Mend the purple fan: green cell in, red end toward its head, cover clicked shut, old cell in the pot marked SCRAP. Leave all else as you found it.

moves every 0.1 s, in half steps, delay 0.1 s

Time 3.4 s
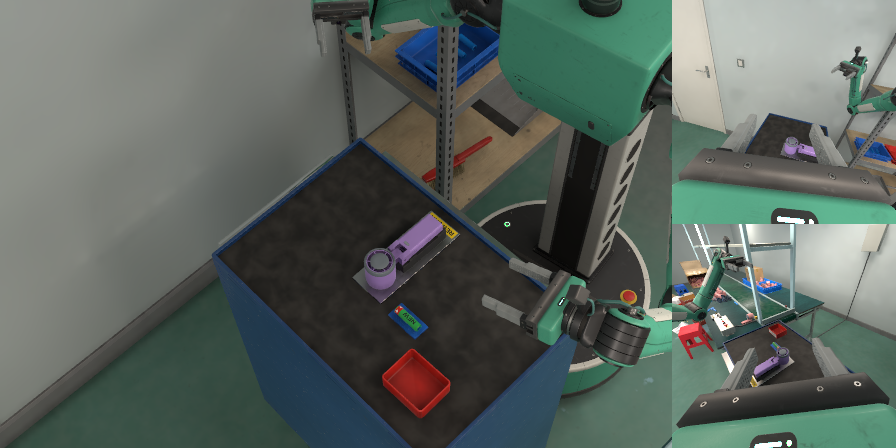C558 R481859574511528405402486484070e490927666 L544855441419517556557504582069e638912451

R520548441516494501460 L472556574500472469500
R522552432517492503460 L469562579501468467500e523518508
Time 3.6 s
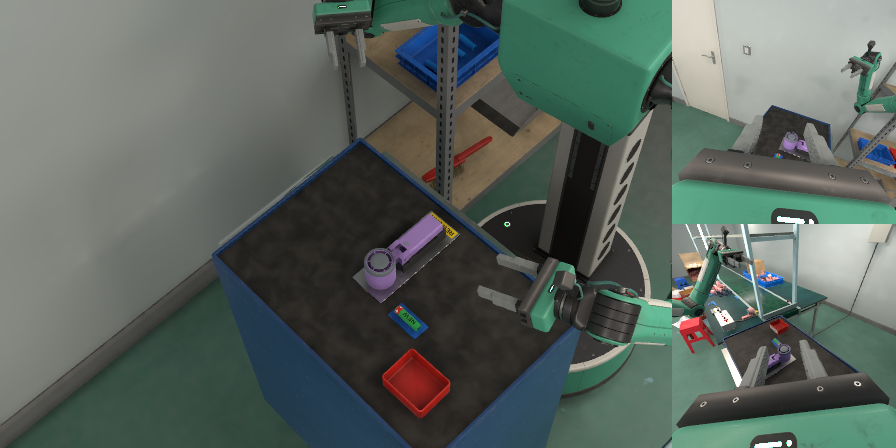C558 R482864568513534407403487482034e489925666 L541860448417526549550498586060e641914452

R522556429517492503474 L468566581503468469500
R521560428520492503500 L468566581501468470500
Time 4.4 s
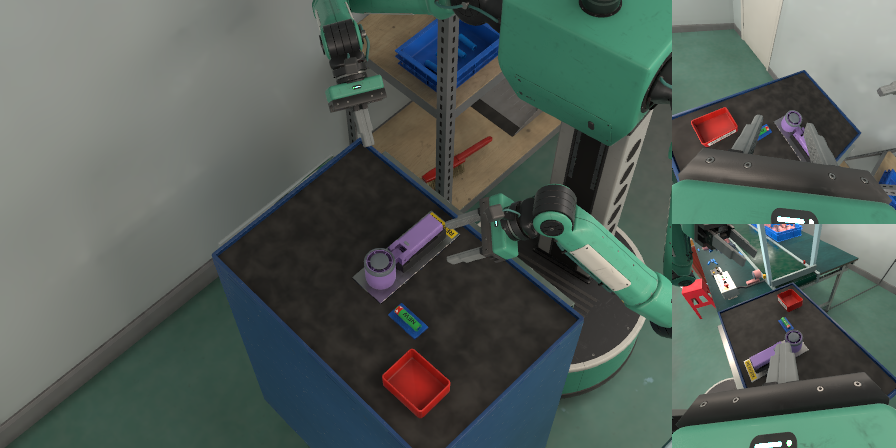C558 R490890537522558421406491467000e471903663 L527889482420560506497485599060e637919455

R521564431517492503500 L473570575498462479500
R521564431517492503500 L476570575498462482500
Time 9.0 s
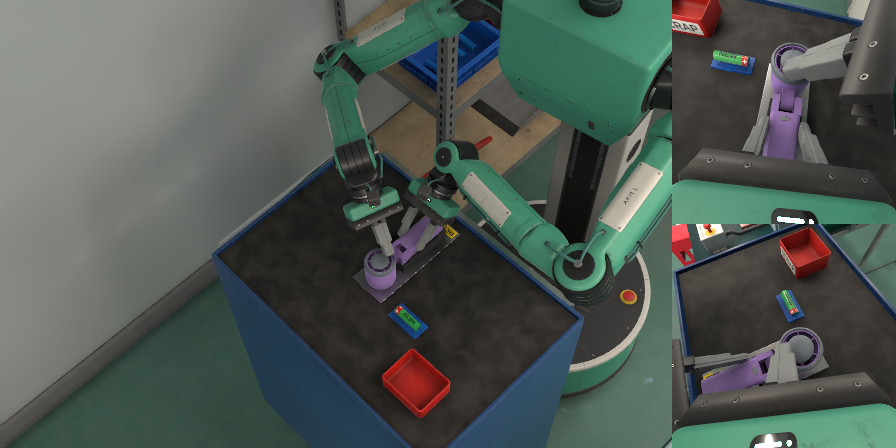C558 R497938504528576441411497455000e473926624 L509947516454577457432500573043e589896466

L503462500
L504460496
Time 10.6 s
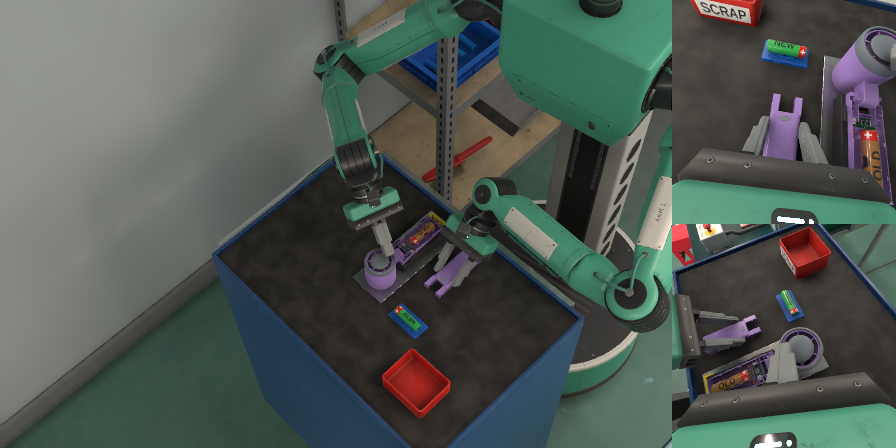C558 R497938504527576441411497455000e473926624 L528956500454577457432500573043e612899453

hold
hold
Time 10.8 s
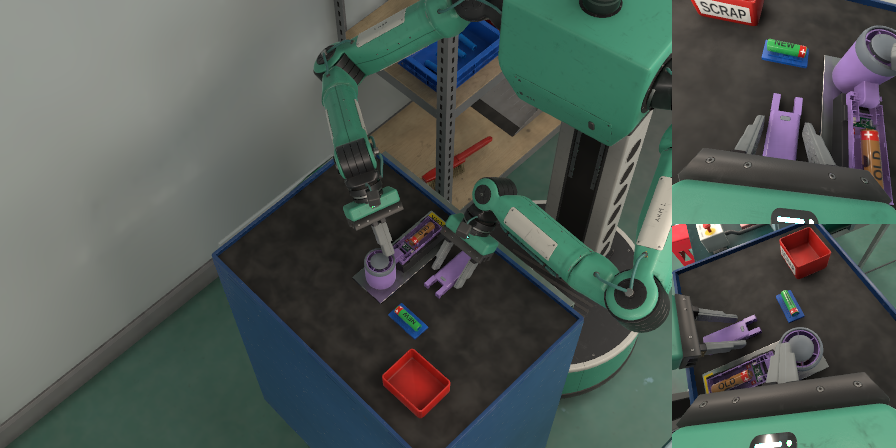C558 R497938504527576441411497455000e473926624 L528957500454577457432500573060e612899453

hold
L501490501
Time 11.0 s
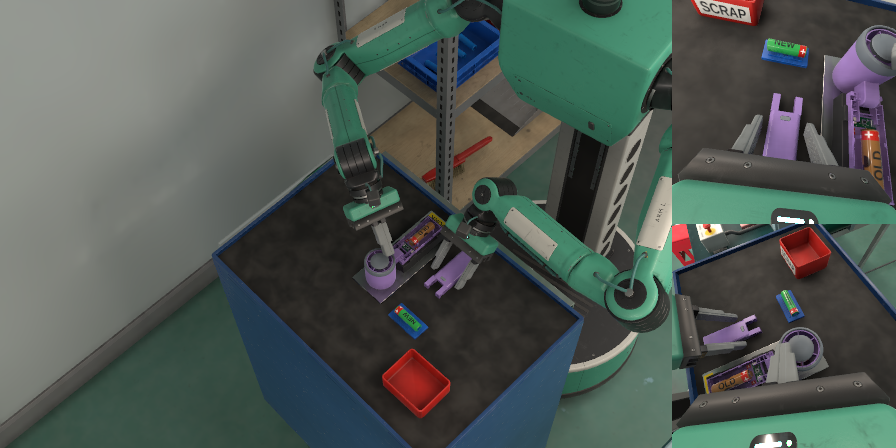C558 R497938504527576441411497455000e473926624 L528957500454577457432500573060e612899453

L501478501
L496460510
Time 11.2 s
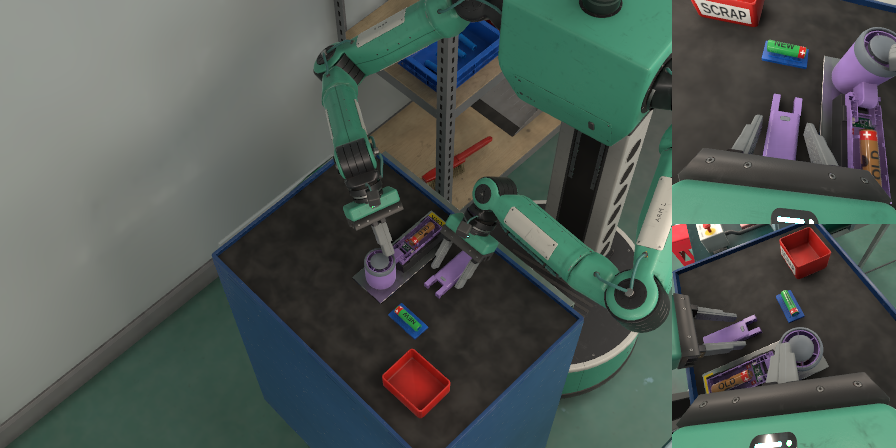C558 R497938504527576441411497455000e473926624 L528955500454577457432500573060e612899453

L489438523
L482430544e452472514
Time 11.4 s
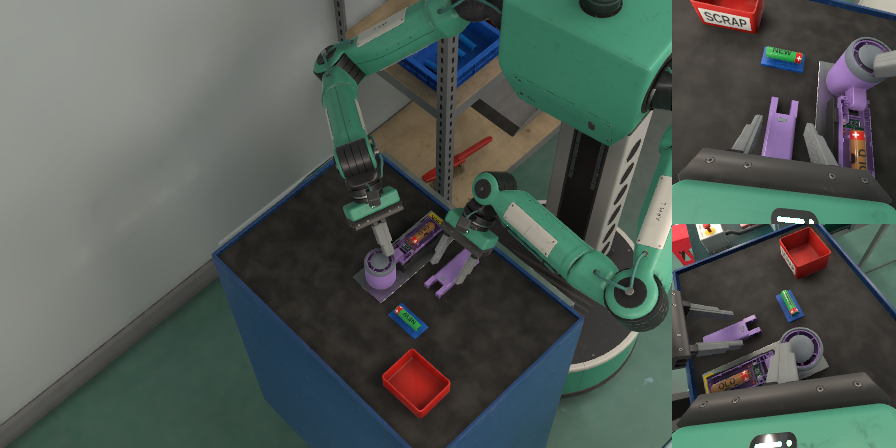C558 R497938504527576441411497455000e473926624 L528951501454577457432500573060e611898453

L472440568e427470529
L464458582500500500462e407454540
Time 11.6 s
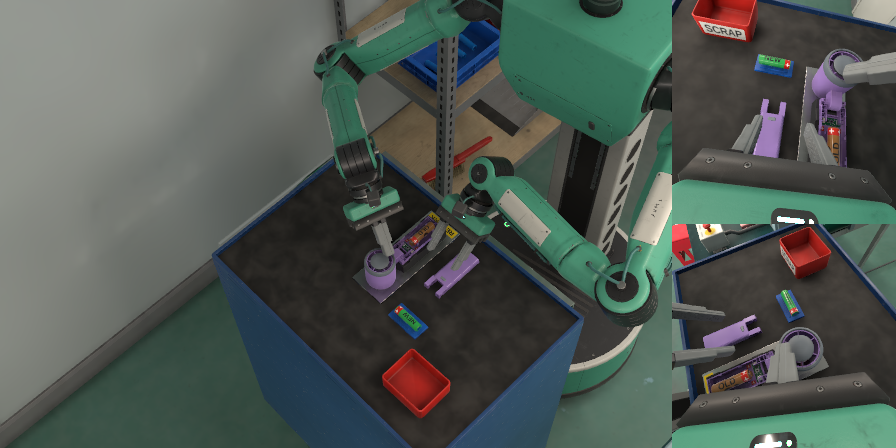C558 R497938504527576441411497455000e473926624 L526943506454577457432500573060e606895454

L462474584e404448549
L469490571e420444544
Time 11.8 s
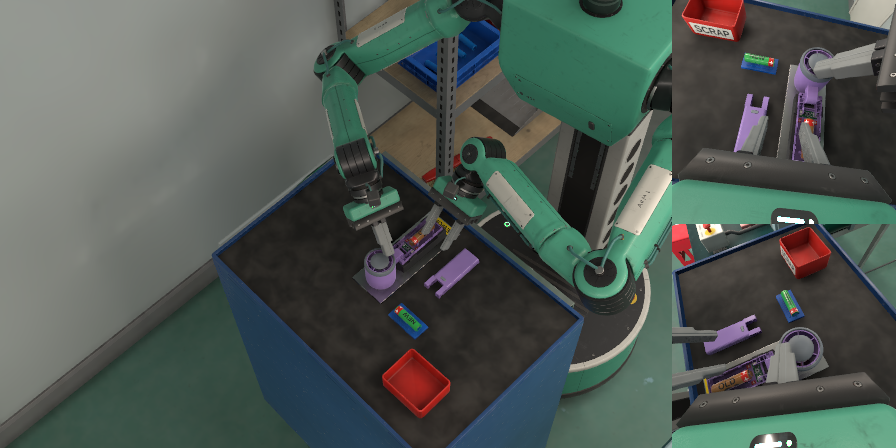C558 R497938504527576441411497455000e473926624 L521940515454577457432500573034e596891458

L482504547e448464533
L490506524e475488520
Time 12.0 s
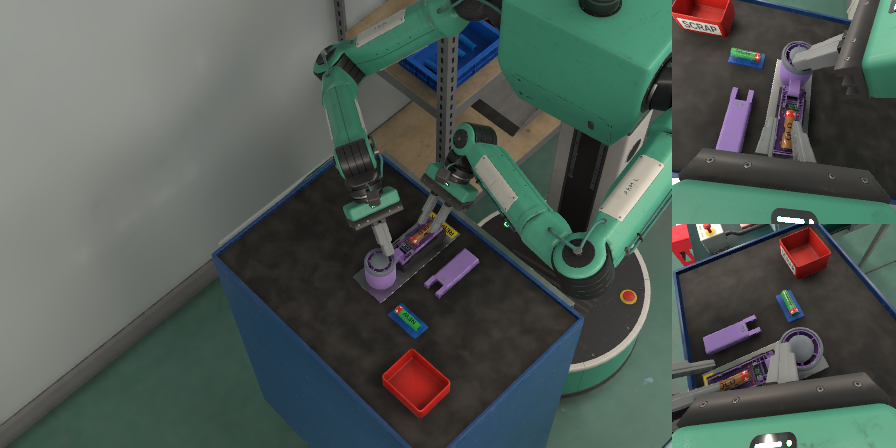C558 R497938504528576441411497455000e473926624 L518939522454577456432500573022e587885464

hold
hold
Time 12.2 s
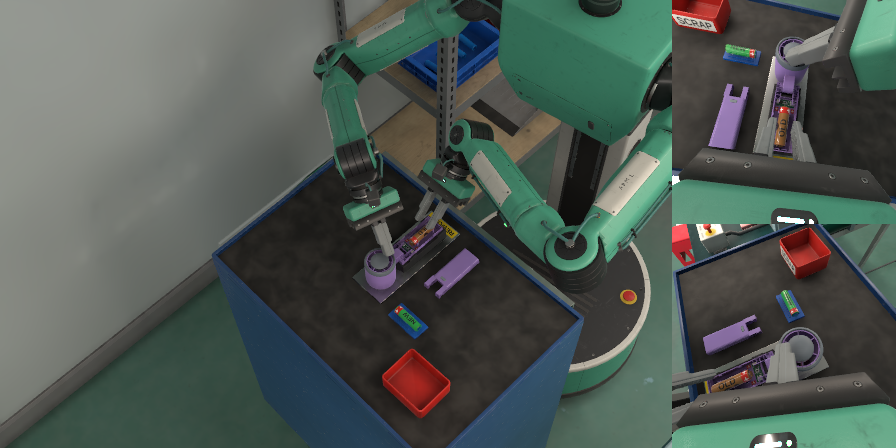C558 R497938504528576441411497455000e473926624 L517940524454577457432500573022e584883466

hold
hold
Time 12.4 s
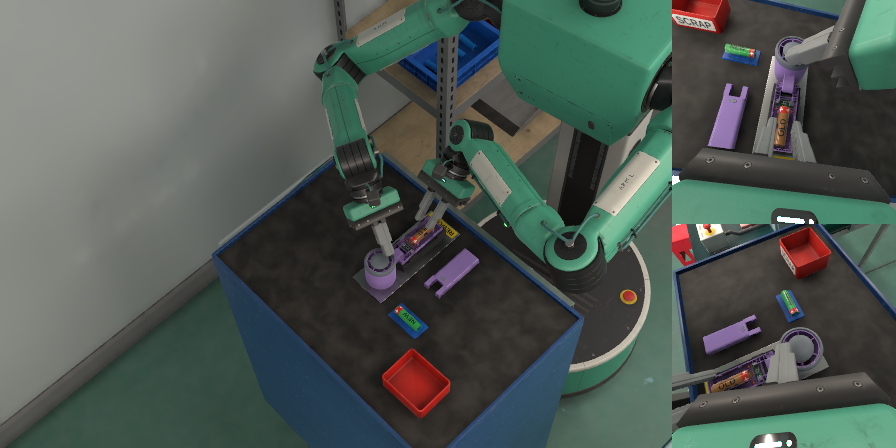C558 R497938504528576441411497455000e473926624 L517940524454577457432500573022e584883466

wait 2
L501500501
hold
L500500500
hold
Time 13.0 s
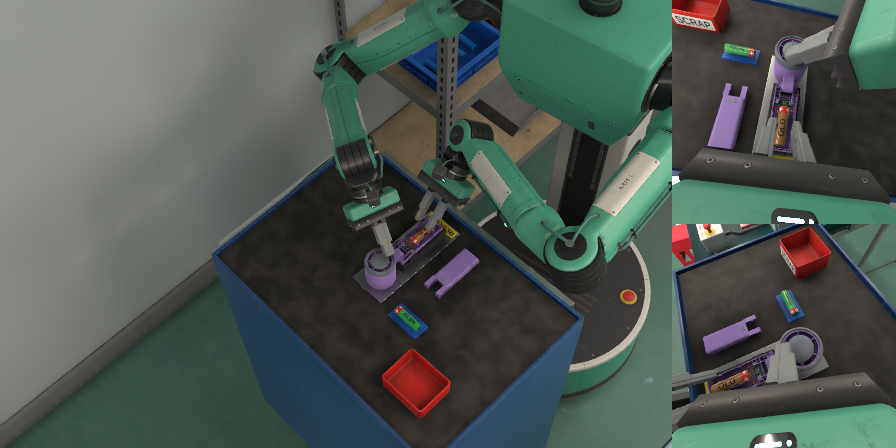C558 R497938504528576441411497455000e473926624 L517940524454577457432500573022e584883466

hold
L494506494
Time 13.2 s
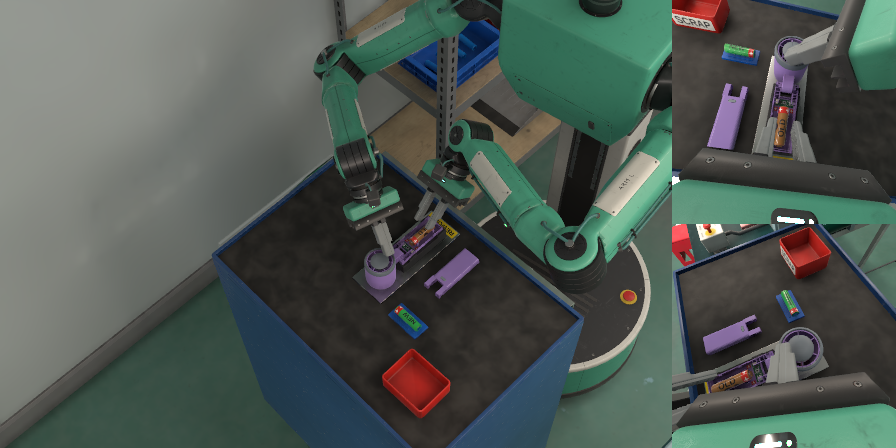C558 R497938504528576441411497455000e473926624 L517940524454577457432500573022e584883466

L490514490
L493524490
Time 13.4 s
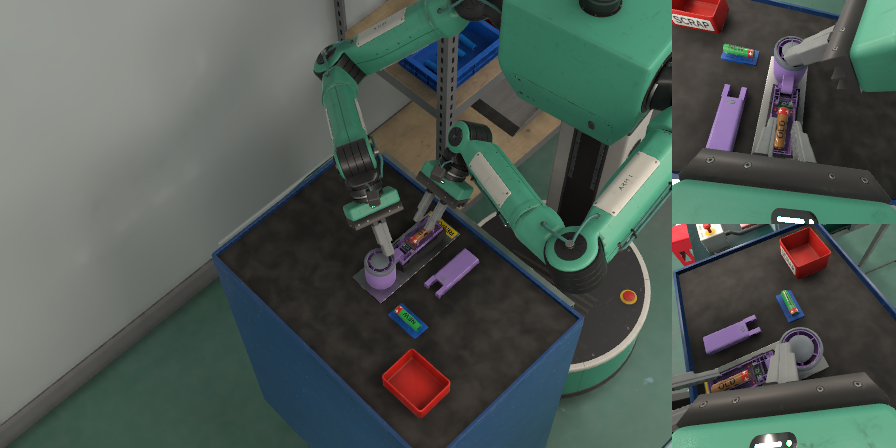C558 R497938504528576441411497455000e473926624 L516941523454577457432500573022e584883466

L497528494
L499526499
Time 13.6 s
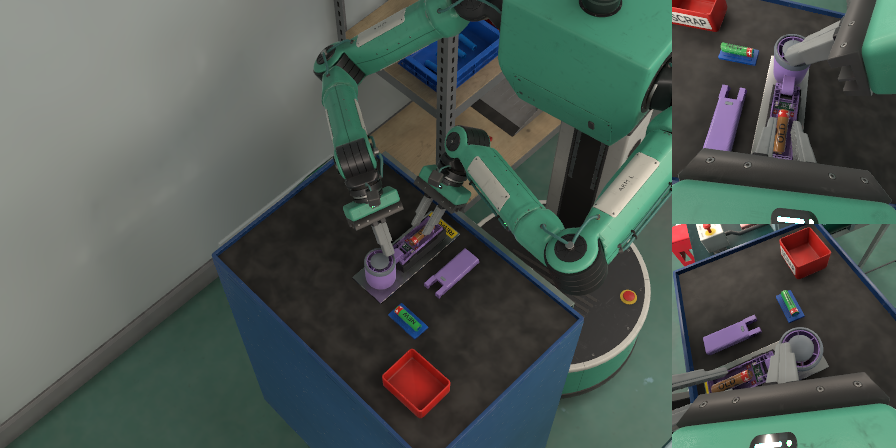C558 R497938504528576441411497455000e473926624 L515944522454577457432500573022e584885466

L500522500
hold
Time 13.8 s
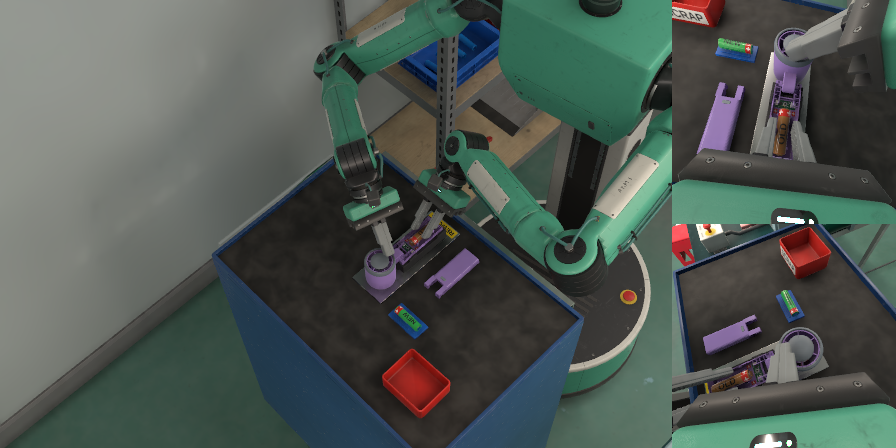C558 R497938504528576441411497455000e473926624 L515947522454577457432500573022e585886466

hold
L503504500500500500478
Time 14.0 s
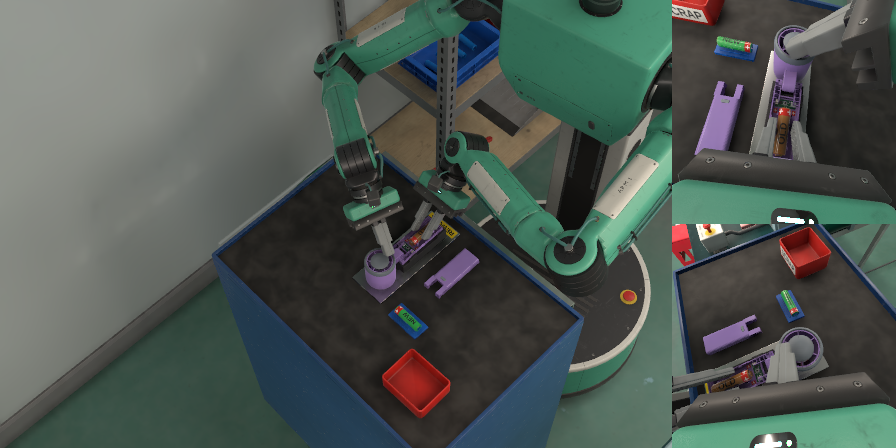C558 R497938504527576441411497455000e473926624 L515947522453577457432500573022e585887467

hold
hold
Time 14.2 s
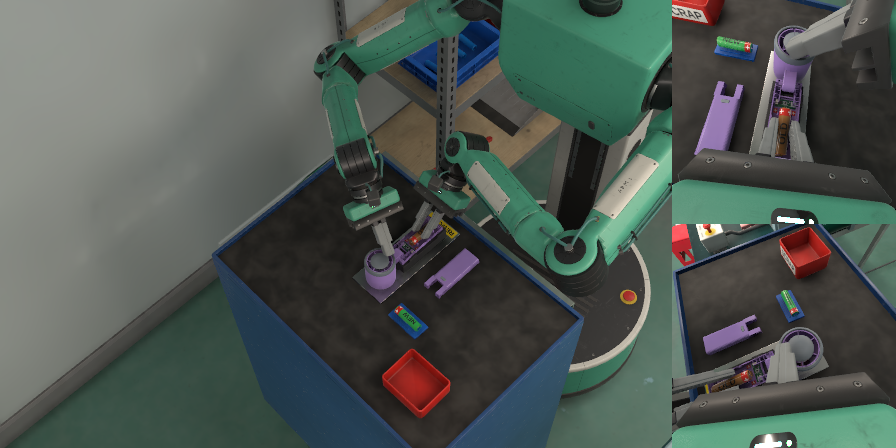C558 R497938504527576441411497455000e473926624 L515947522453577457432500573017e585887467

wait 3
L503496500
L503486500
L503474500
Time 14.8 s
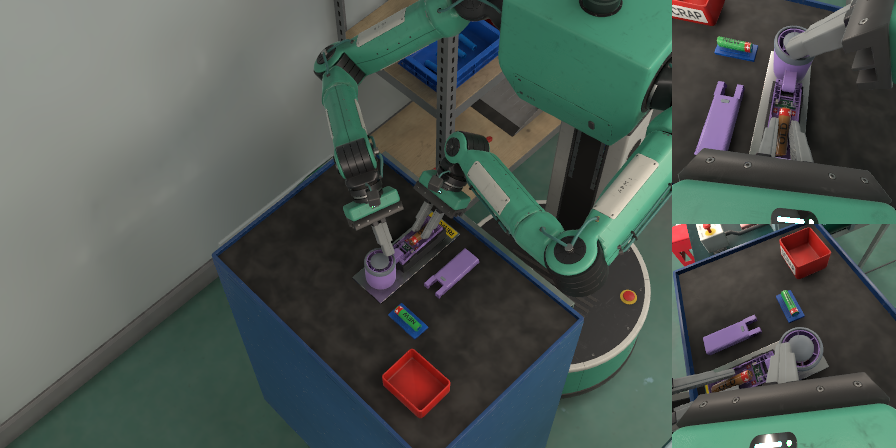C558 R497938504528576441411497455000e473926624 L515947522453577457432500573017e585887466

R513532510 L501462499500500500500
R507516507 L501454490
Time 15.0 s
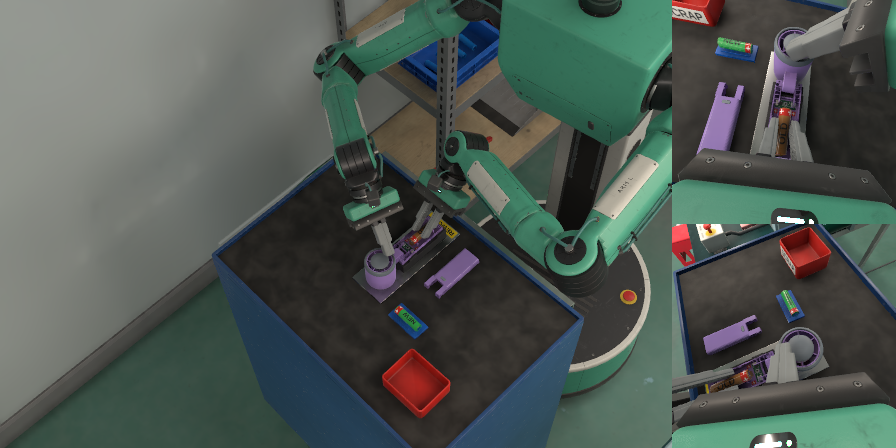C558 R497938504528576441411497455000e473926624 L515946522454578457432500573017e585886466

R503500503 L501454479
R501486501 L498454456500502500500e527460470
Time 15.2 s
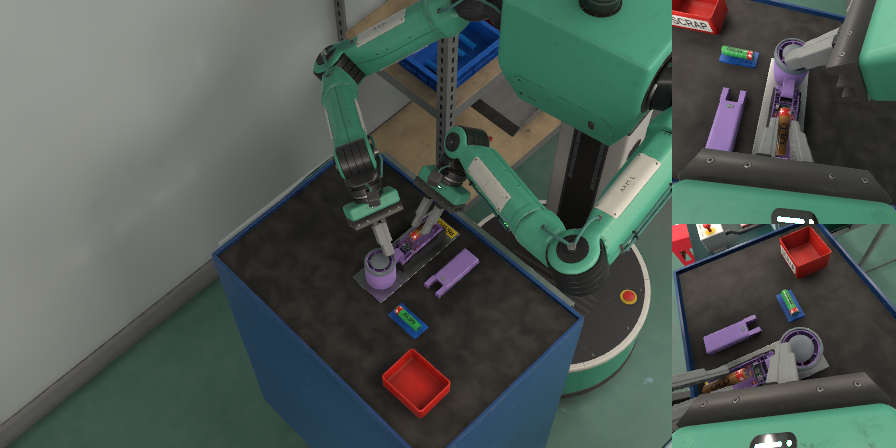C558 R497938504528576442411498455000e473926624 L515941521454578457432500573017e585884465

R500470503 L498458434
R496446510 L498470419500502500500
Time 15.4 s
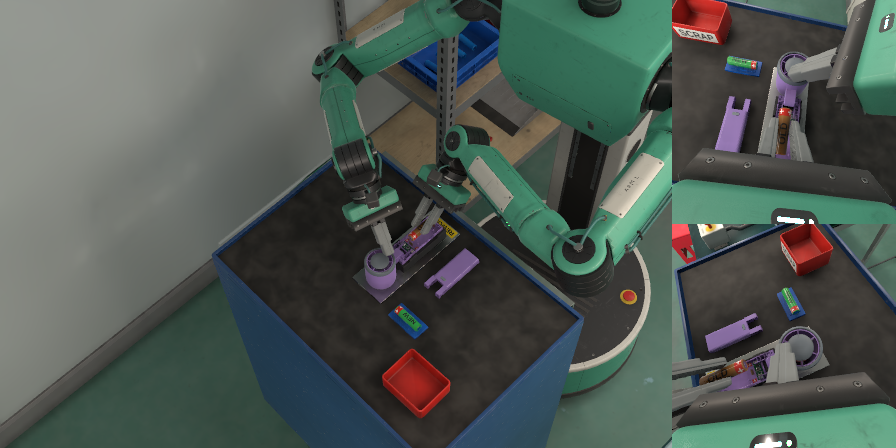C558 R497937505529578444411500454000e472925622 L514936517454578457432500574017e588880462

R490430521 L498482414
R473428538 L497488412499502501500
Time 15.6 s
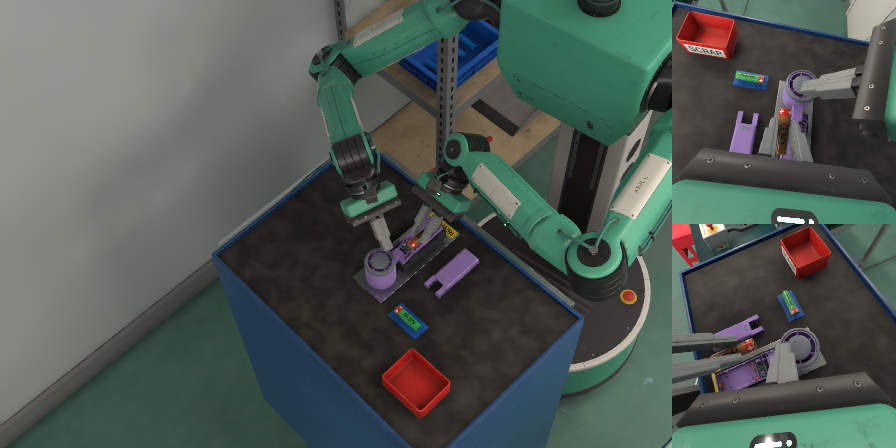C558 R496932505529578444411500454000e471923622 L514933509453578458433500574017e593876458

R461436554501498501540 L495494414499504501500
R455452562500498500540 L494498415e552486470
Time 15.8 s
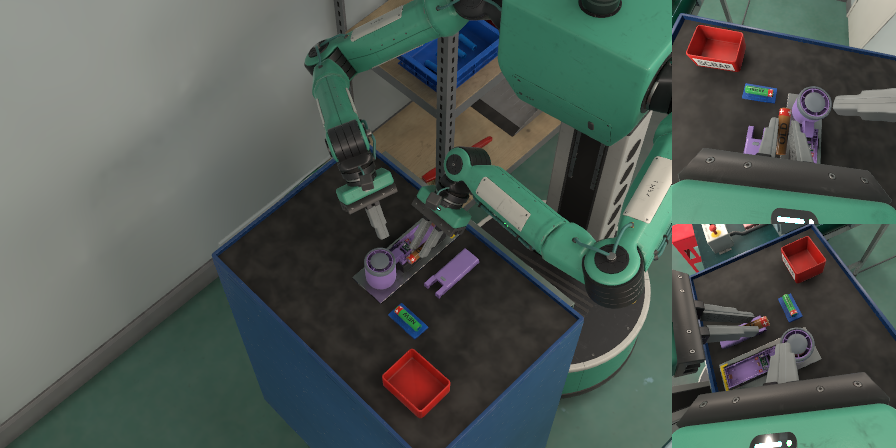C558 R494924509529578445411500454000e468919624 L513931499453578458433500574017e599874453

R458470562500500500540 L495502414e554490471
R468490547500500500540 L497504412500502500500e552496476
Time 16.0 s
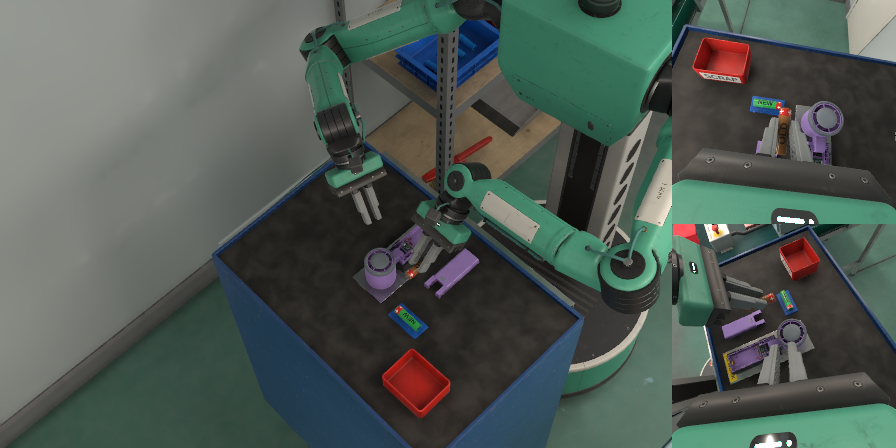C558 R488919515529578445412500453023e466914630 L512931490452577458434500575017e605873450

R480498528500498500539e503490528 L498506411499504501500e548496480
R493506513 L498510411e542498483
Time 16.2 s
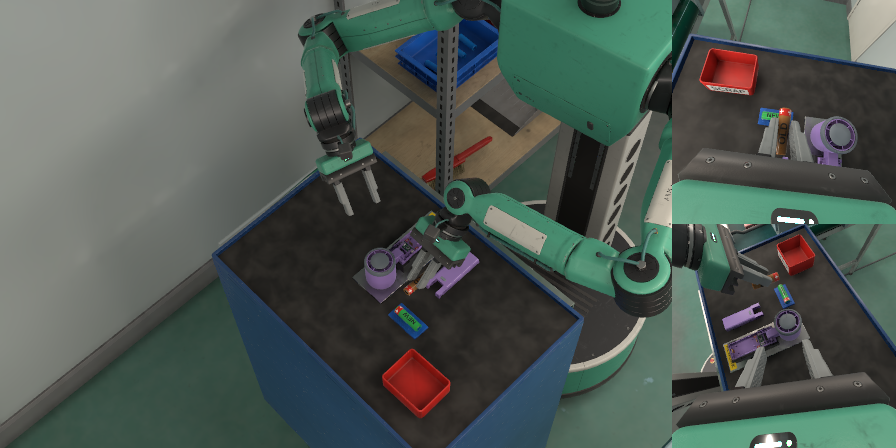C558 R484917521529578444411499454062e466911636 L511931481452577458435500576017e610872448

R500502503 L497512412501502501500e535500487
L495512414501502501500
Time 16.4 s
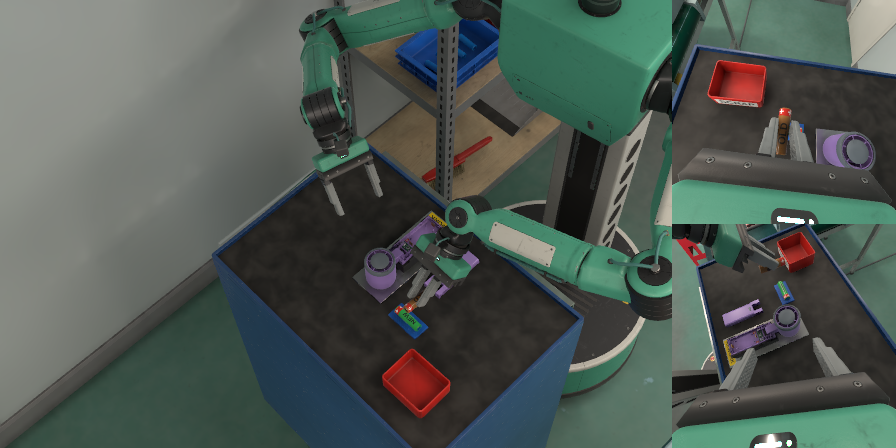C558 R483918523529578445412500453081e466911638 L511933471451577459436500577017e615872446

L497514415
L497516415499502501500
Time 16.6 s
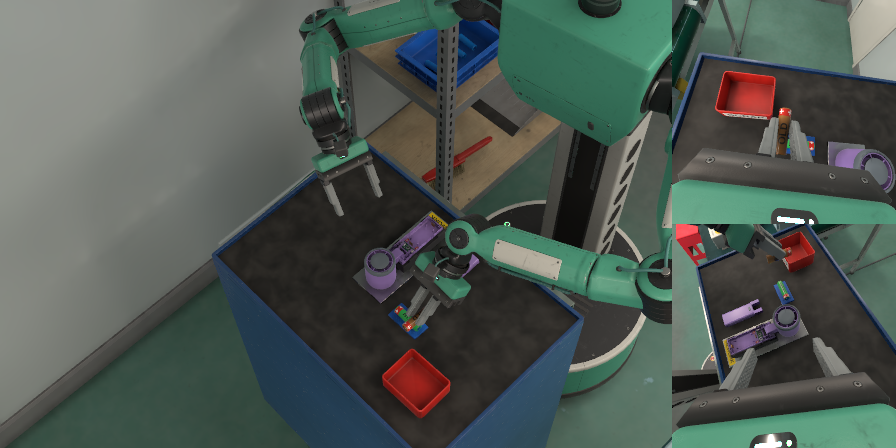C558 R483918522529578445412500453081e466911638 L510934461451577460436500577017e619872444

L497518415499504501500
L497520424
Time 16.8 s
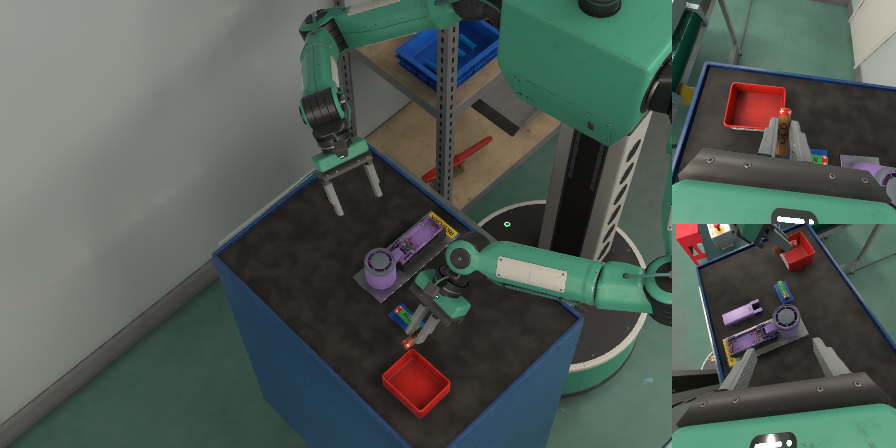C558 R483918523529578445412500453081e466911638 L509936452450577460437500577017e622873443

L498520436e507504499
L500518458
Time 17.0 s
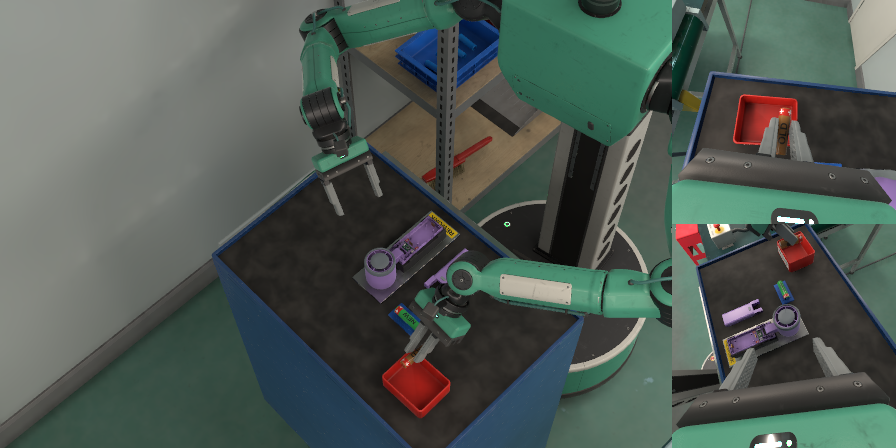C558 R483918523529578445412500453081e466911638 L509938444450577460438500578017e624874443

L501514476
L503510492
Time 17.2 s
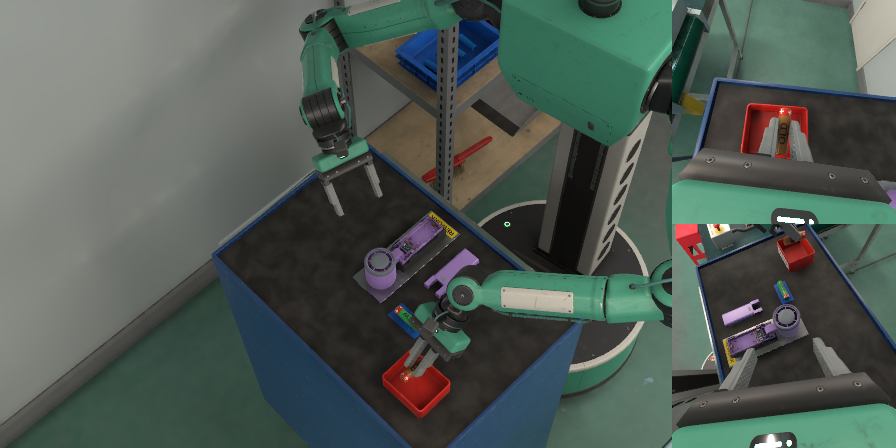C558 R483918522529578445412500453081e466911638 L508940438449577460438500578017e624874443

L503502497500502500500
hold
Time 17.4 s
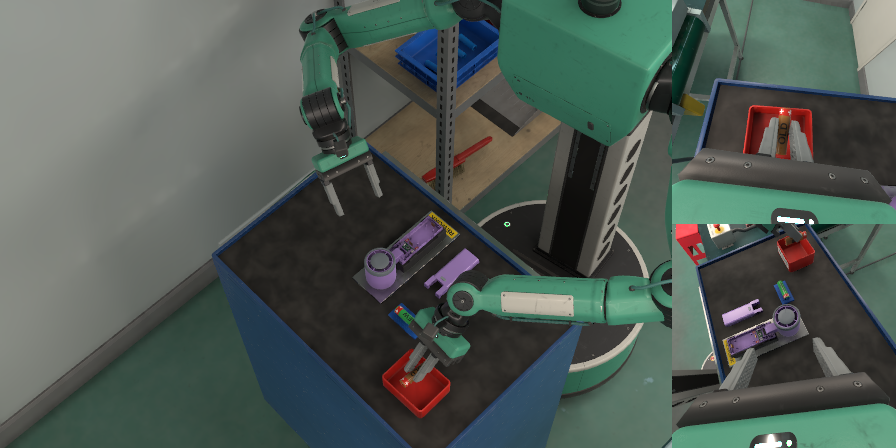C558 R483918523529578445412500453081e466911638 L508942437450577460438500578017e625875443

L503498503500500500500
L503498503
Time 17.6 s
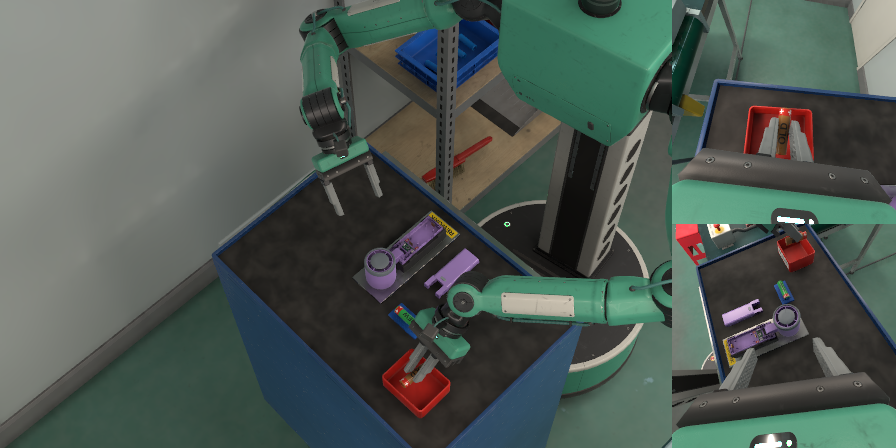C558 R483918523529578445412500453081e466911638 L508942437449577461439500579017e625875443

hold
hold
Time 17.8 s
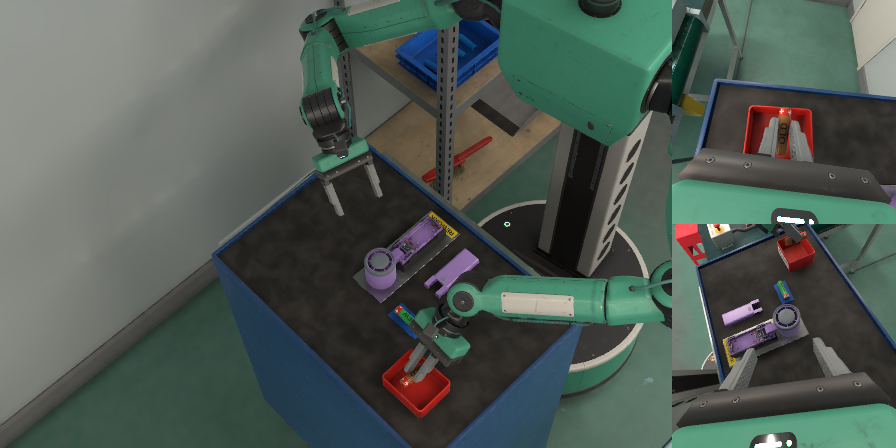C558 R483918523529578445412500453081e466911638 L508942437450577461438500579017e625875443

L503512500
L504528501
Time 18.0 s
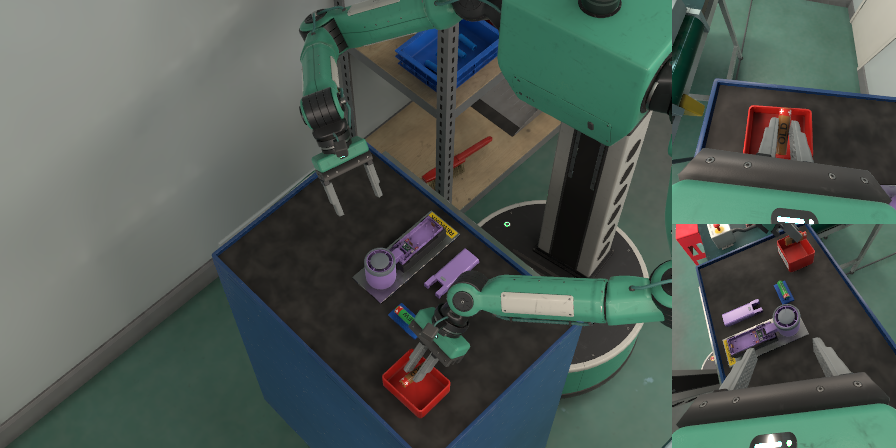C558 R483918523529578445412500453081e466911638 L508942437450577461438500579017e625875443

L504546501
L504552499
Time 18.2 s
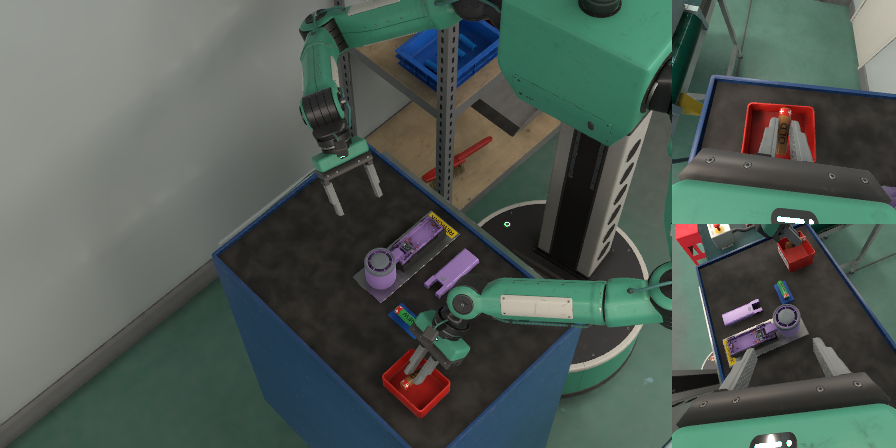C558 R483918523529578445412500453081e466911638 L508946437450577461438500579017e624877443

L504544499
L503528500
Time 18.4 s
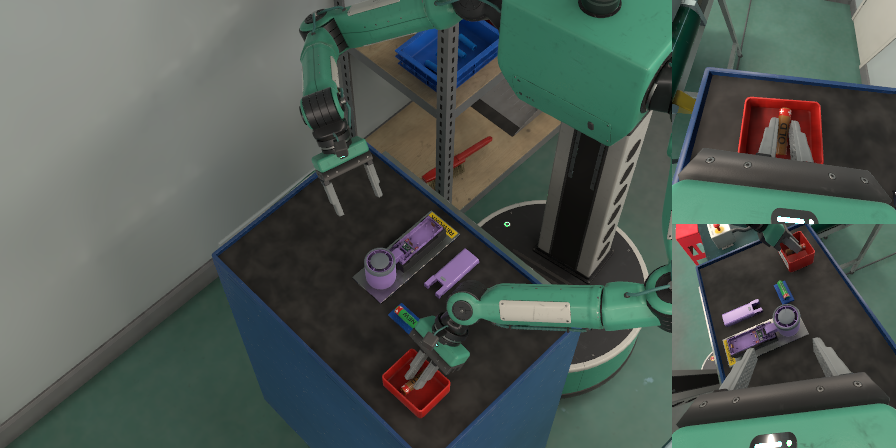C558 R483918523529578445412500453081e466911638 L508952437450577461438500579017e624880444

L503512503
hold
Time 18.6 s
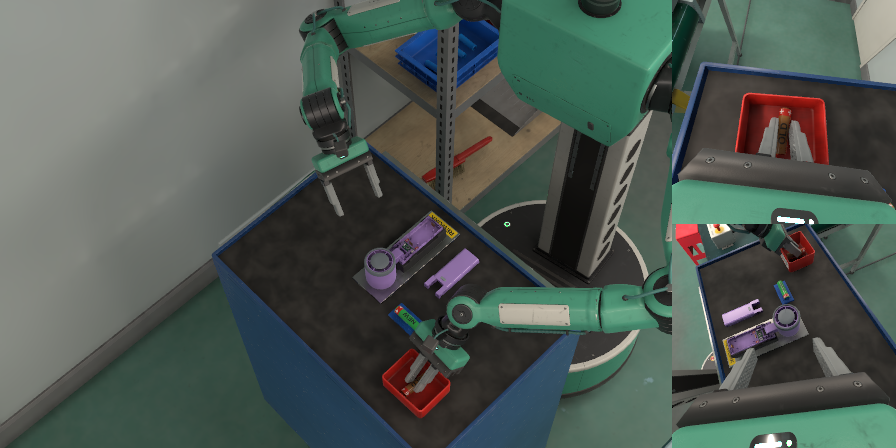C558 R483918522529578445412500453081e466911638 L508954437449577461438500579017e624882444

hold
hold
L503500500500500500515
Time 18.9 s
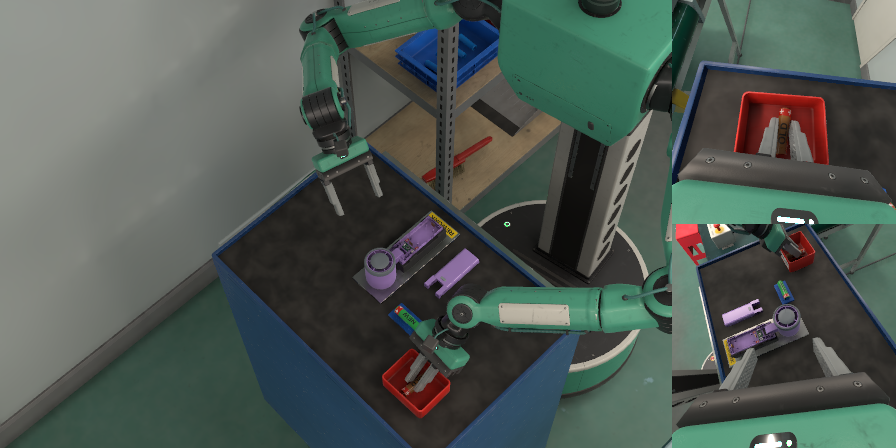C558 R483918523529578445412500453081e466911638 L508954437449577461438500579017e624883444

hold
hold
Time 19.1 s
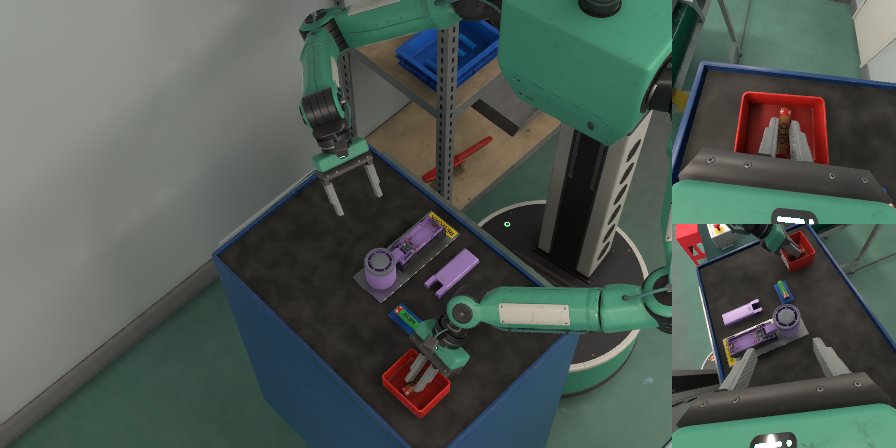C558 R483918523529578445412500453081e466911638 L508954437449577461438500579018e624883444

hold
L503490500
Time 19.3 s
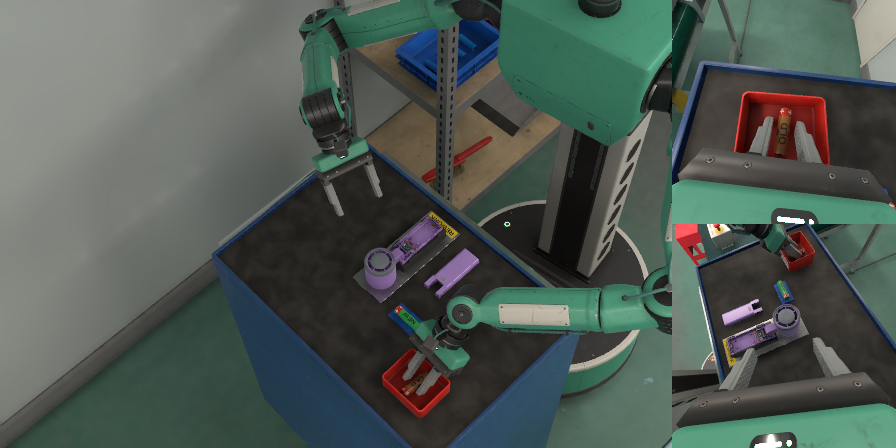C558 R483918523529578445412500453081e466911638 L508955437450577461438500579032e624883444

L503478500e496486499
L501462504500506500500e499472496
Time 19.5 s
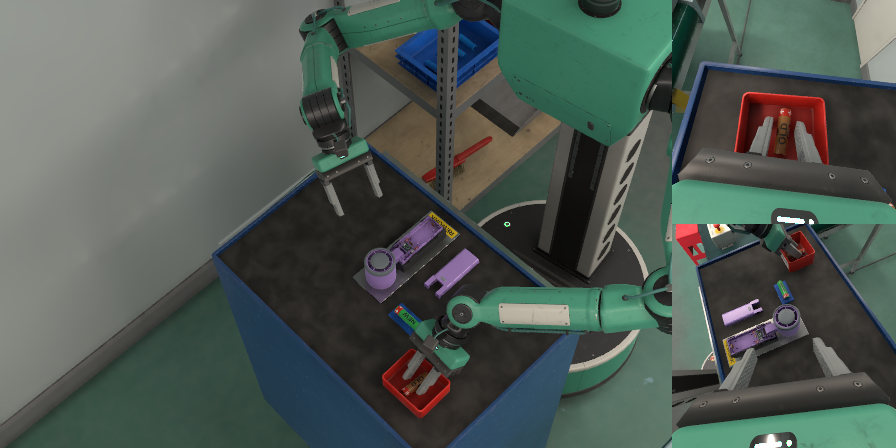C558 R483918523529578445412500453081e466911638 L508954437450577461438500579032e624883444

L501446513500514500500
L502448530501532501500
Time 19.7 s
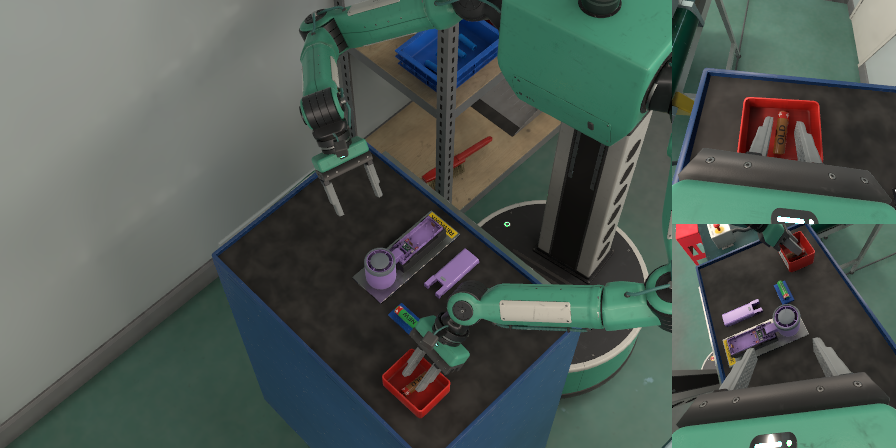C558 R483918523529578445412500453081e466911638 L508949438449577462441500581032e624879444

L499460547501554501500
L497474559499568501500e518464493
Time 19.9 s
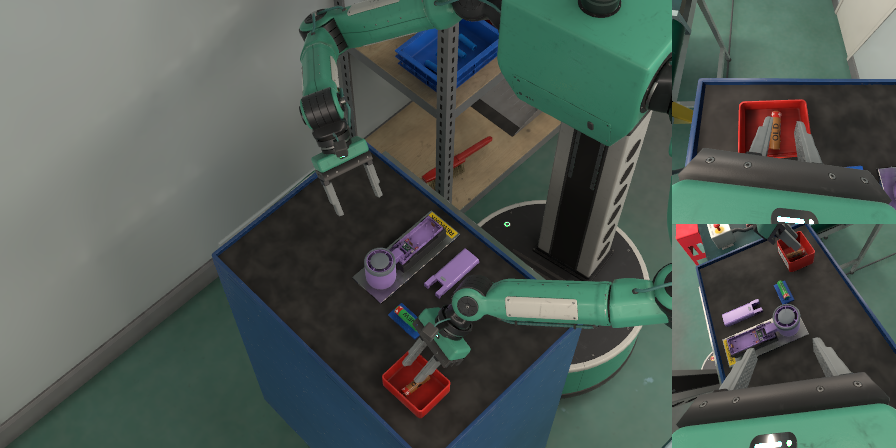C558 R483918523529578445412500453081e466911638 L508944442443577470453499588032e626876443

L499482564499572501500
L499488564500572500500
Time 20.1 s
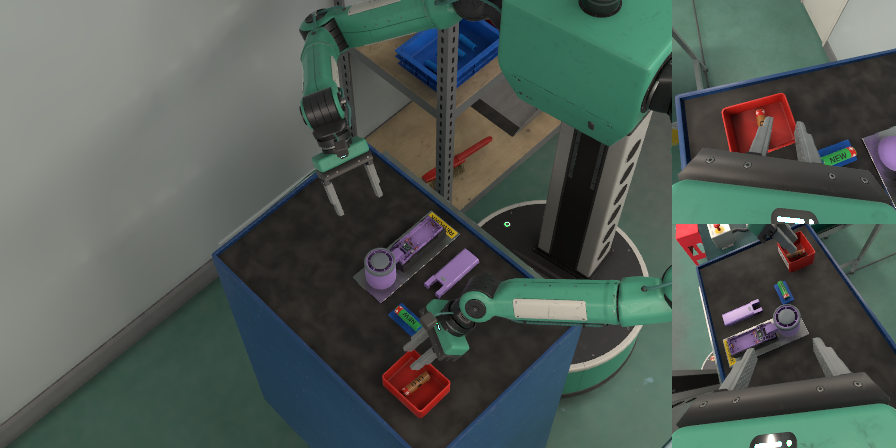C558 R483918523529578445412500453081e466911638 L507942448437576485477500597032e629872442

L502492561501570501500
L502496561501568501500
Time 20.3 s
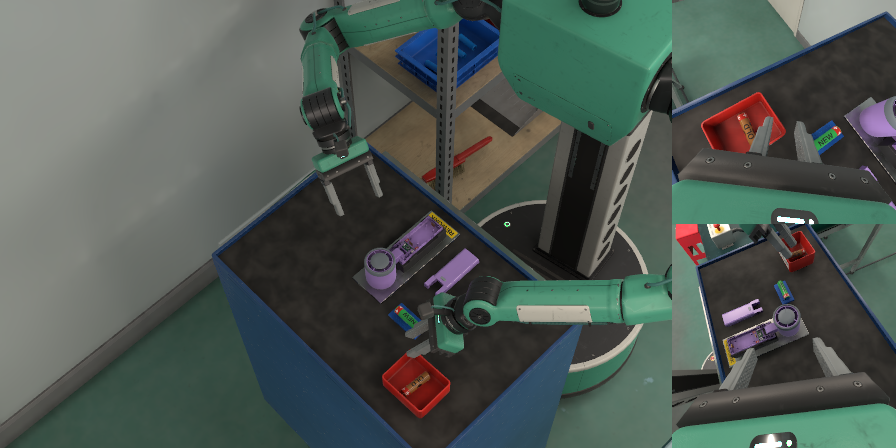C558 R483918523529578445412500453081e466911638 L507941455436577502503500600032e630868441

L505498561501570501500
L507502564501572501500
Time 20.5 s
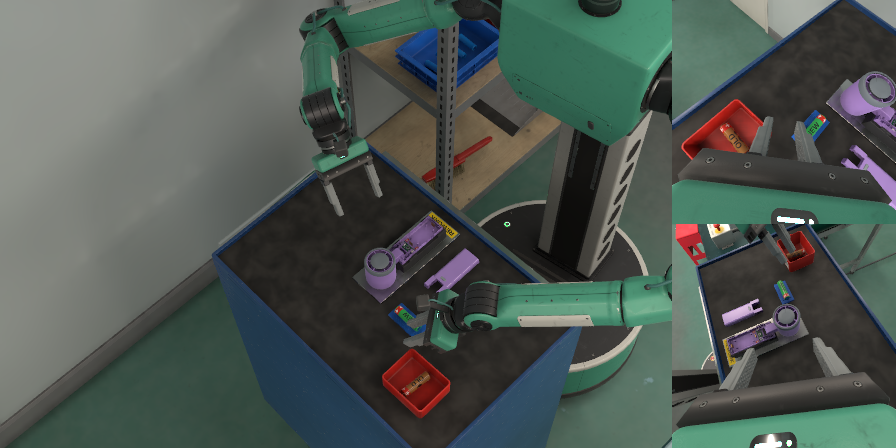C558 R483918523529578445412500453081e466911638 L507941461438576517527500596032e630869441

L509504562501570501500
L507506555500560503500
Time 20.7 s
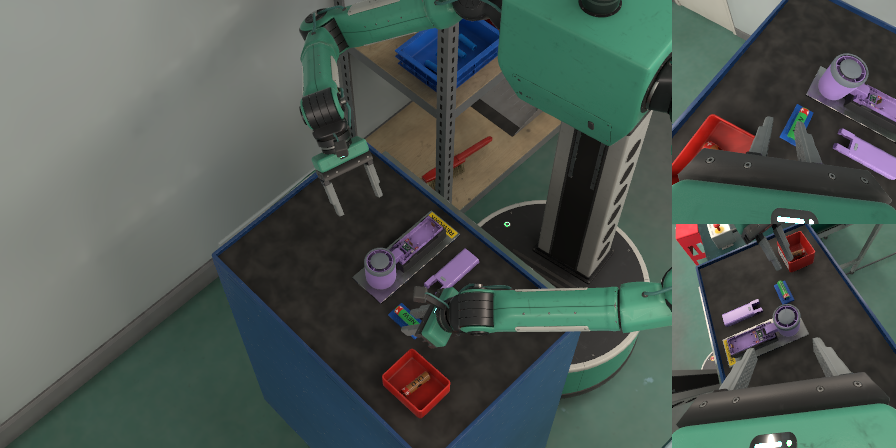C558 R483918522529578445412500453081e466911638 L508941467444576533551500586032e629875442

L506508540500544503500
L506508523501528501500
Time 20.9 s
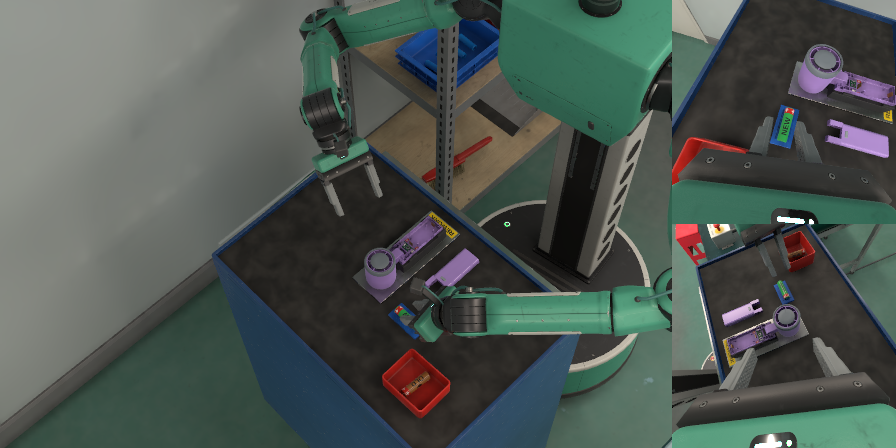C558 R483918522529578445412500453081e466911638 L508942473452576544567500574032e627880443

L504504510
hold
